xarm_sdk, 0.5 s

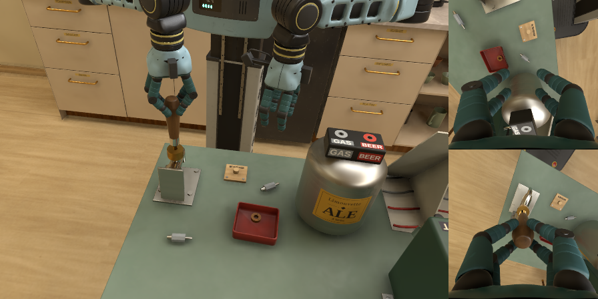R 524 -6 1070, 0 0 -100, -52 85 0, 11, tips 18 -14 130, 19 13 130, -19 12 130, -19 -12 130. L 470 213 1056, 0 0 -100, -99 17 0, 41, tips 19 29 131, 19 -29 131, -19 -29 131, -19 29 131. Camera 1074 231 1464, -74 -16 -65, -25 97 4
right.set_servo_cartesian([524.2, -5.9, 1070.4, 180.0, 0.2, -148.8])
right.set_gripper_position(85)
right.move_thumb(18.3, -14.3, 130.0)
right.move_index(18.6, 13.0, 129.9)
right.move_middle(-18.6, 11.7, 130.2)
right.move_ring(-18.6, -12.4, 130.2)
left.set_servo_cartesian([469.5, 213.0, 1055.9, 180.0, 0.0, -99.7])
left.set_gripper_position(315)
left.move_thumb(19.1, 28.7, 131.1)
left.move_index(18.6, -29.0, 131.1)
left.move_middle(-18.6, -28.7, 131.2)
left.move_ring(-18.6, 29.2, 131.1)

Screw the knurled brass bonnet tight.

right.set_servo_cartesian([524.8, -7.1, 1068.8, 179.8, -0.1, -190.6])
right.set_gripper_position(131)
right.move_thumb(18.5, -18.5, 130.1)
right.move_index(18.6, 16.7, 130.2)
right.move_middle(-18.6, 15.5, 130.3)
right.move_ring(-18.6, -16.6, 130.3)
left.set_servo_cartesian([469.6, 212.5, 1055.9, 180.0, 0.0, -99.7])
left.set_gripper_position(317)
left.move_index(18.6, -28.8, 131.1)
left.move_ring(-18.6, 29.5, 131.3)
